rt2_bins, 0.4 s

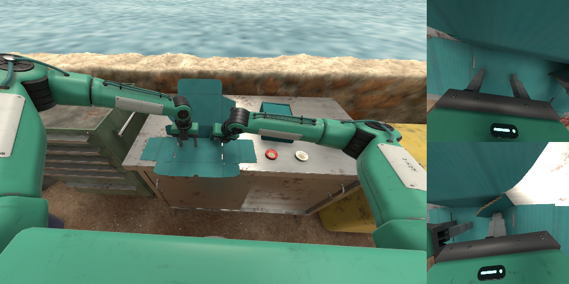R 594 12 928, 35 37 -86, 16 -93 -34, 0. L 566 146 915, 0 0 -100, 3 -100 0, 60. Base. Head 3 49. Camera 131 5 1437, 66 3 -75, 5 -100 0

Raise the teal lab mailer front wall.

0 119 77 137 115 145 123 254 128 128 128 128 128 128 116 128 128 128 128 128
